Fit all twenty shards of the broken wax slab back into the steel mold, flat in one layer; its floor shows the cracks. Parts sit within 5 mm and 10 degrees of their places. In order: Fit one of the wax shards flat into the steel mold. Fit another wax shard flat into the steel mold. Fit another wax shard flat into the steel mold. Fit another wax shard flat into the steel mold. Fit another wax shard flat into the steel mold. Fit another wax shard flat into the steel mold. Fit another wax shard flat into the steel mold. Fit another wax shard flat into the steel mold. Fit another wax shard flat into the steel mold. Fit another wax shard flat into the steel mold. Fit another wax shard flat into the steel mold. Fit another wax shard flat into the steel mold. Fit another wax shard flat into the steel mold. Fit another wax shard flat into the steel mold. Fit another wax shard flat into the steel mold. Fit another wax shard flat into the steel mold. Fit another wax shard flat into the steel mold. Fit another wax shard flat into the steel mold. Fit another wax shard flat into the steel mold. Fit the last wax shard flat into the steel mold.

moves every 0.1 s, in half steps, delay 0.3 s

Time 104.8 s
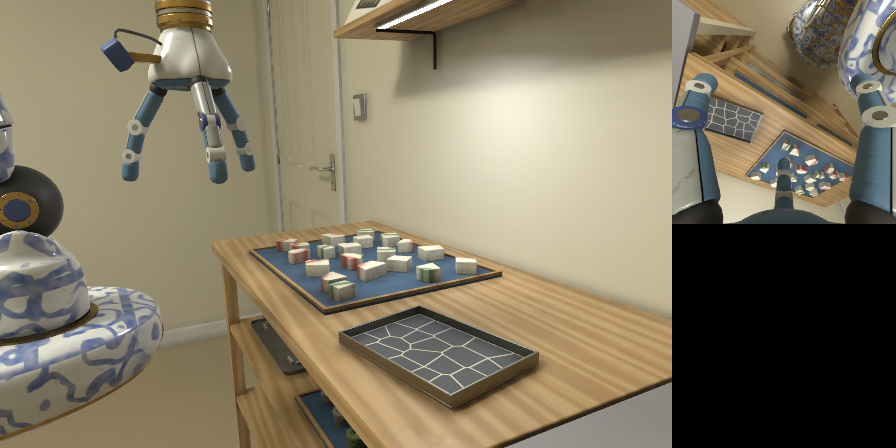C511 R459511387500600500453500588142t500418647i571541647m429541647e379440395

hold
R500524500t500506500i495497500m505497500
R500560500t500512500i490494500m510494500
R500580500t500511500i490494500m510494500
R502582500t500509499i491495499m509495499
R500558500t500506500i491495500m509495500
R500526500t500505500i490495500m510495500
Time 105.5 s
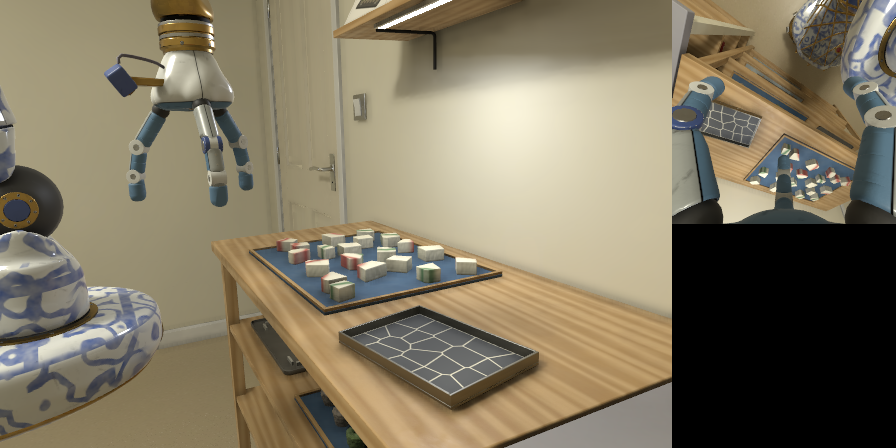C511 R459520387499600500453500588129t500427647i563536647m437536647e380440395

Rt500506500i490494500m510494500
Rt500507500i490494500m510494500
Rt500508500i490494500m510494500
Rt500508500i490494500m510494500
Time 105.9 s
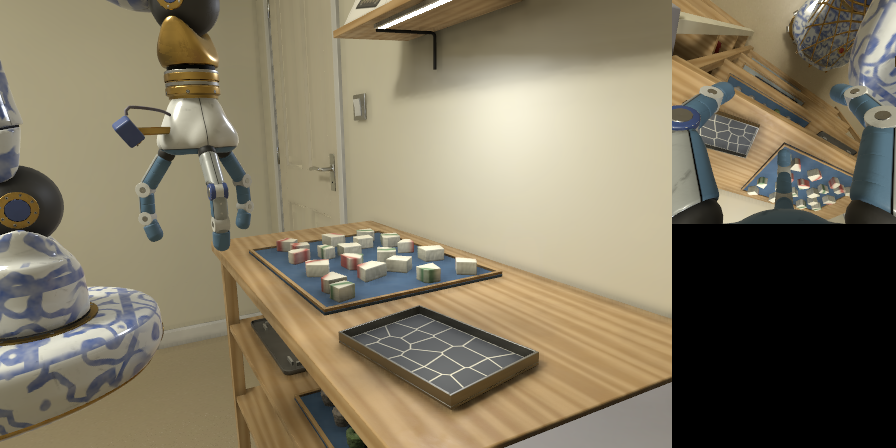C511 R459529387500600500453500588106t500436647i551530647m449530647e384439397

Rt500508500i490494500m510494500
Rt500508500i490494500m510494500
Rt500508500i489494500m511494500 B503500499
Rt500511500i495497500m505497500 B510500497
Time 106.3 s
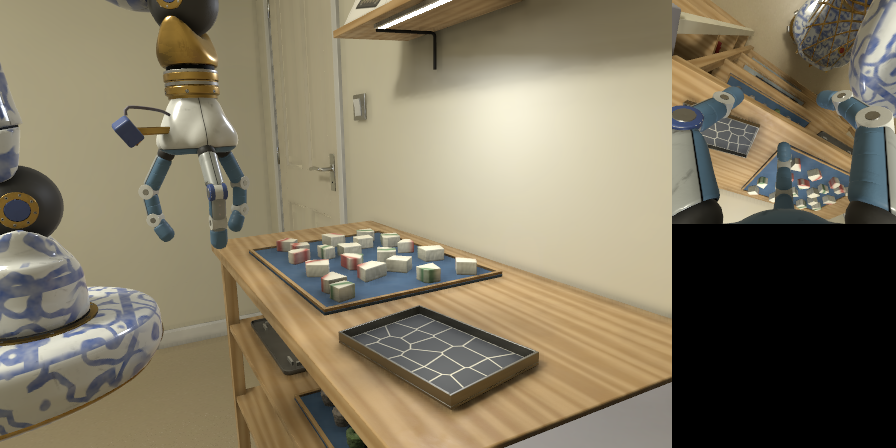C511 R459529387500600500453500588081t500446647i539523647m461523647e383439397

Rt500512500i495497500m505497500 B520499494
Rt500512500 B529498491
Rt500503499i495497498m505497498 B538498489
Rt500512496i482490493m518490493 B542498487
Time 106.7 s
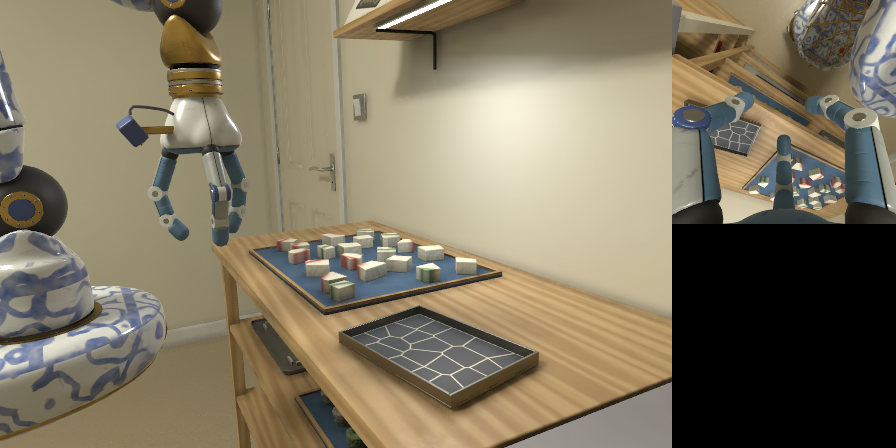C511 R460529387500600500453500588059t500455647i530517647m470517647e385439398

Rt500504500i499500500m501500500 B544498487
Rt500508499i493496498m507496498 B542498487
Rt500498502i509505503m491505503 B538498489
Rt500498501 B531499491
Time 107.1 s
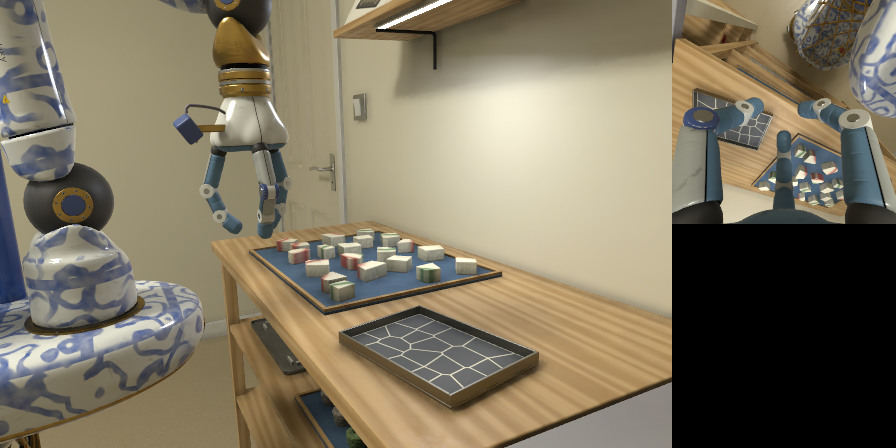C511 R476529391500600500456500590032t500470645i518511643m482511643e398439404

Ri507504502m493504502 B522499493
B511499496
hold
hold
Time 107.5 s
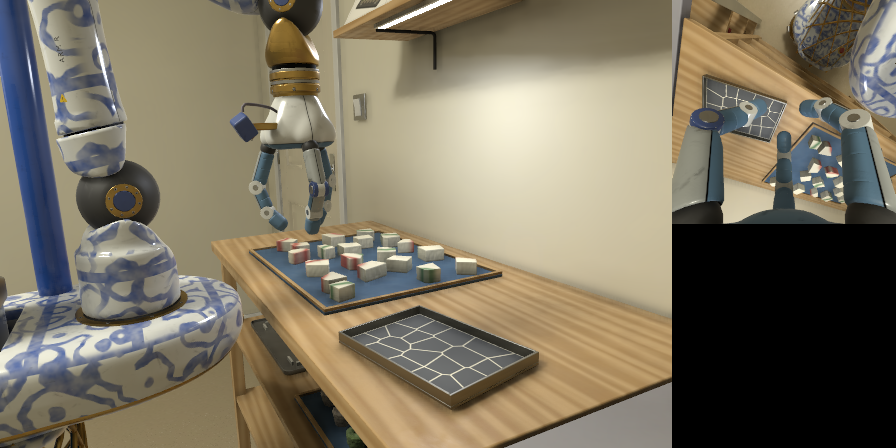C511 R489530394500600500459500591042t500470646i525514646m475514646e412439410

hold
hold
hold
R505504520500510500500
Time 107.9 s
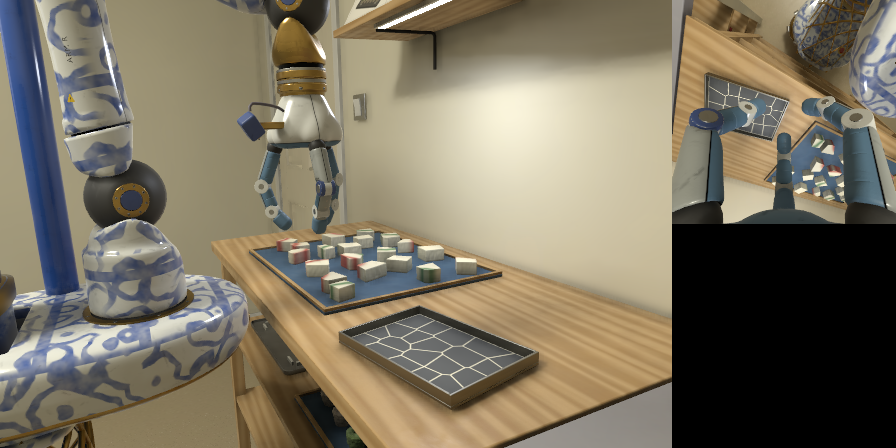C511 R490529394500600500459500591045t500469646i526515646m474515646e415439411

R509508545500522500500
R513514581500538500500
R514518609500550500500
R509522627500556500500
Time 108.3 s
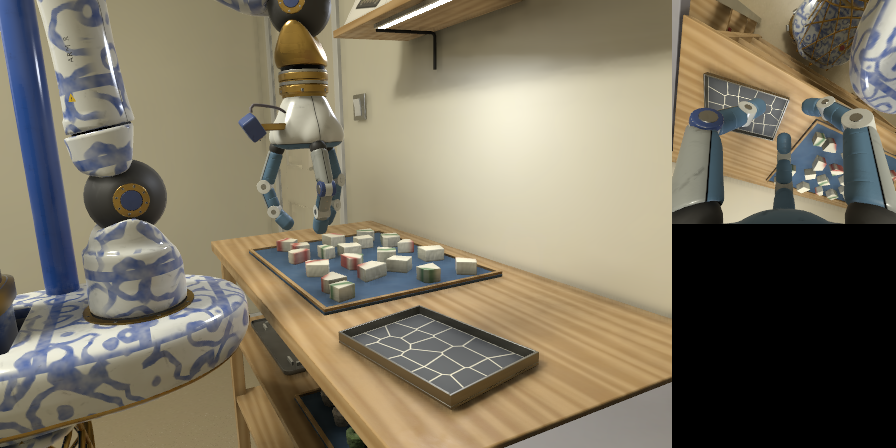C511 R491530397500600500464500593045t500469646i526515646m474515646e415439411

R498524636502560500500
R486524639502562498500
R474522637502560498500
R462522632504560500500
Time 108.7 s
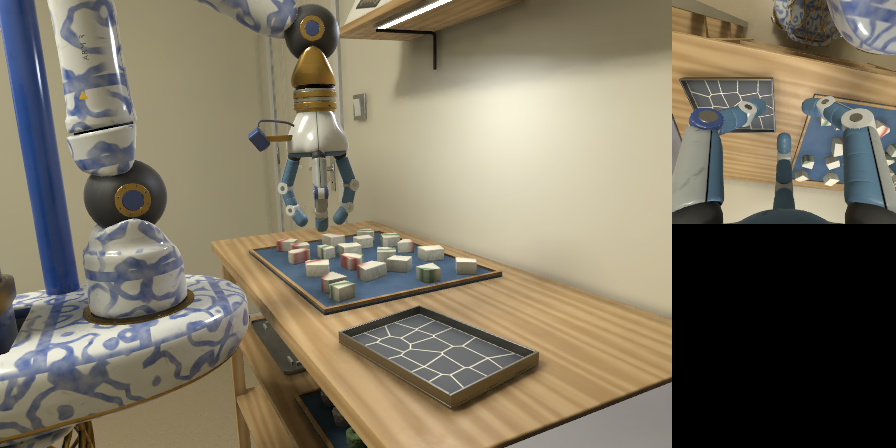C511 R493533416499600499493501600045t500469646i526515646m474515646e418439414

R454524628504562500500
R453524623504562500500
R457522620502560500500
R465522622502560500500
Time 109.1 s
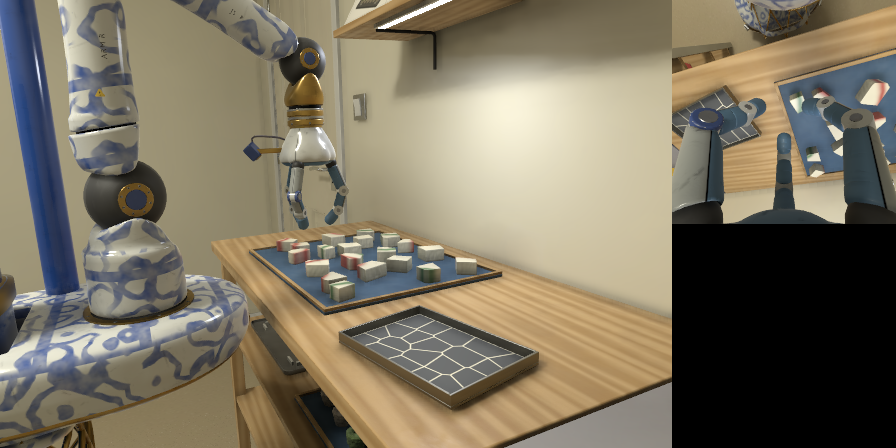C511 R487538444500600499536501593045t500469646i526515646m474515646e420438418

R475522625504560500500
R480524629504560500500
R482524629504560500500
R482524629502560498500
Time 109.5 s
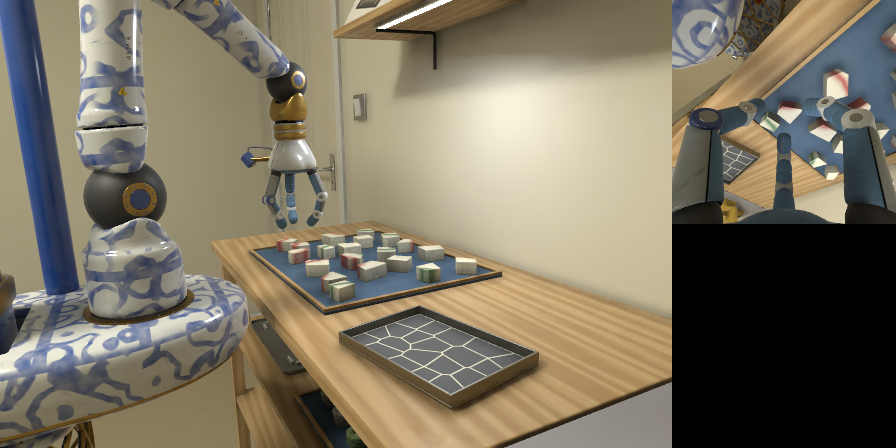C511 R478544472500600498576501564045t500469646i526515646m474515646e425438425

R482522629502560498500
R480522631504560498500
R480522631504560500500e517538591
R480524631504562500500
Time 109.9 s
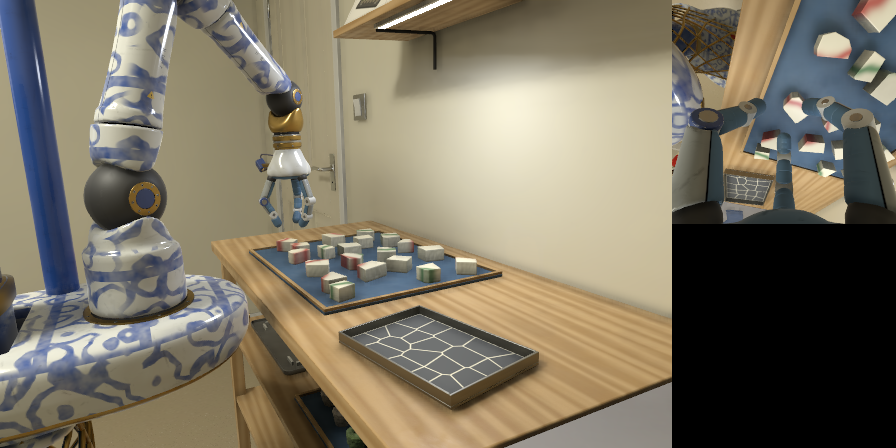C511 R474549499500600498596500526045t500469646i526515646m474515646e435441440

R482524627504560498500
R483522625504558498500
R483520613502552498500
R487516589502542498500
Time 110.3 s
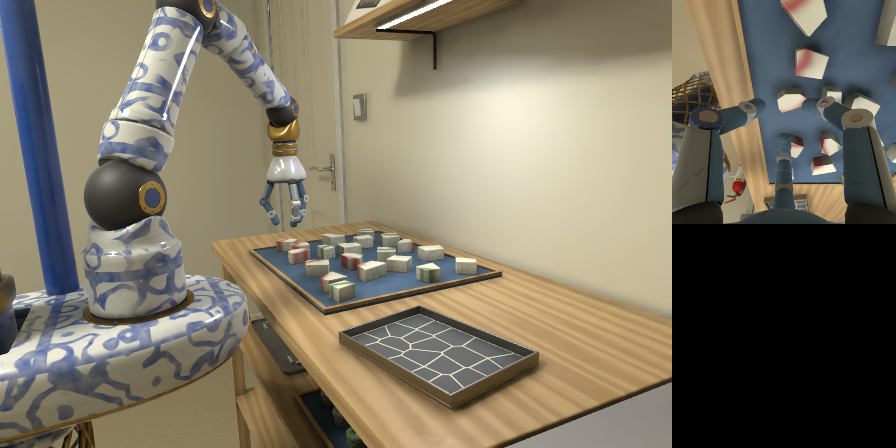C511 R469554526499600499598501482045t500469646i526515646m474515646e440449459

R492510560502528498500
R498504530504514498500
R501500510
R502498500502500500500
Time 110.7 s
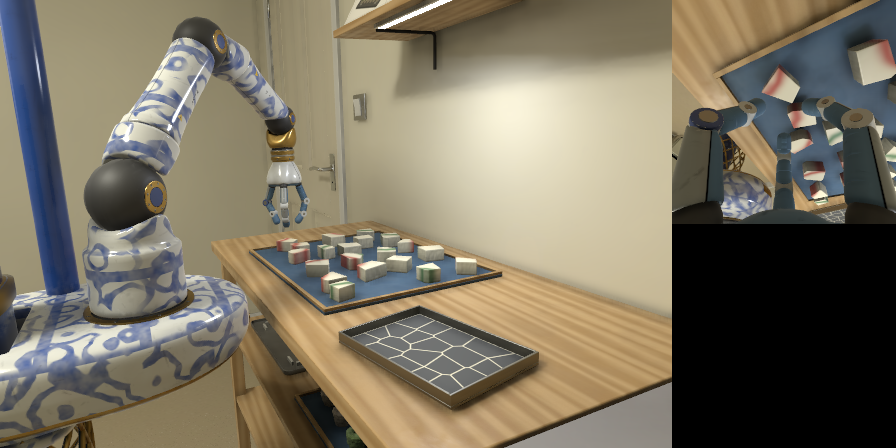C511 R466558547500600499587500450045t500469646i526515646m474515646e440461477

hold
R500504500
R500524502
R498542504
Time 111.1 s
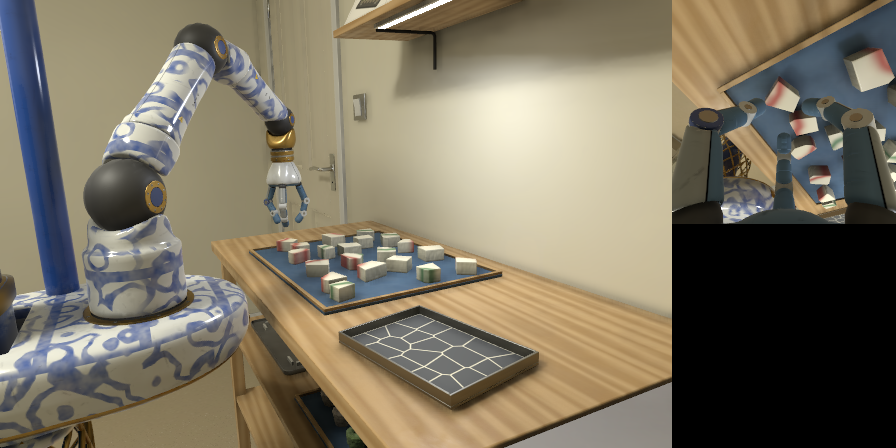C511 R466558549500600500585500447045t500469646i526515646m474515646e439463479

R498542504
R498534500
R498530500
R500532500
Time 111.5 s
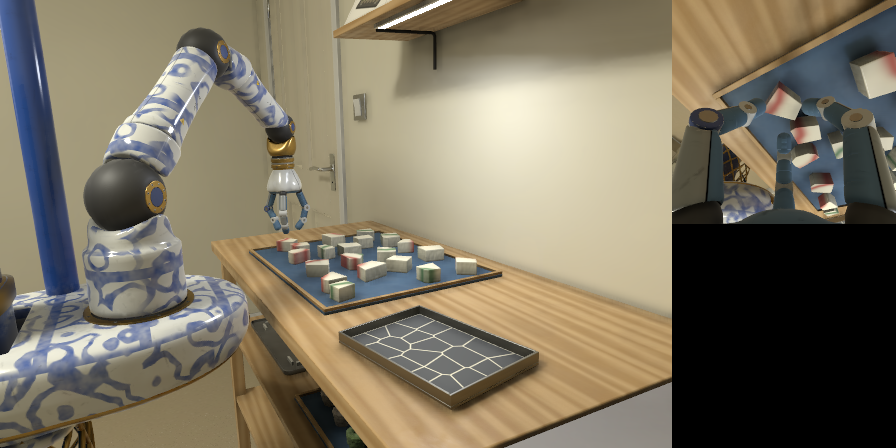C511 R465564550500600500585500447045t500469646i526515646m474515646e440465481

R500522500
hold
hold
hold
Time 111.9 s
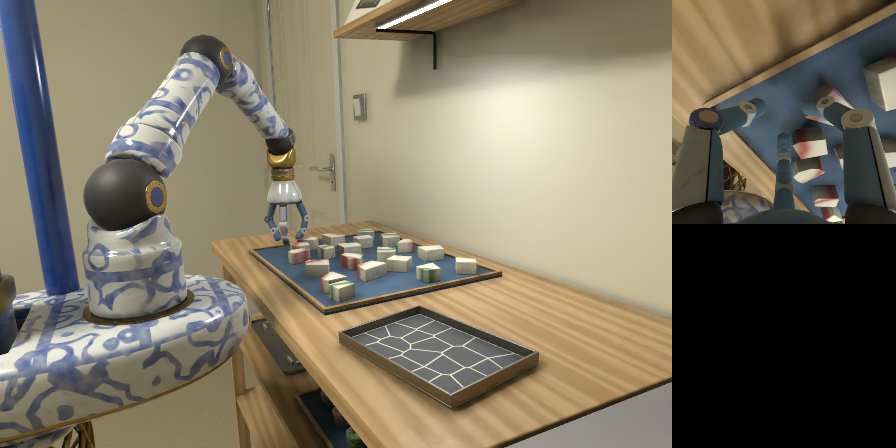C511 R465571550500600500585500447045t500469646i526515646m474515646e440468483

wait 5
R502488500
R502474500
R500464500
R498462498
R500474500
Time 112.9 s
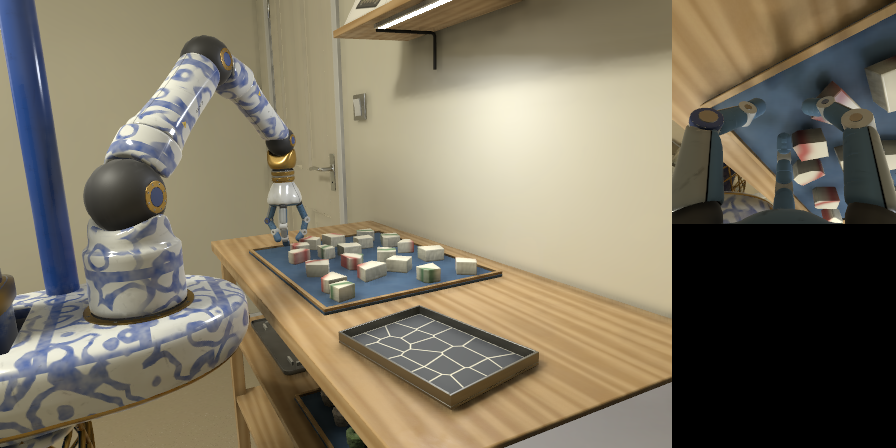C511 R465570550500600500585500447045t500469646i526515646m474515646e440468483

hold
hold
hold
R530492504500502502500
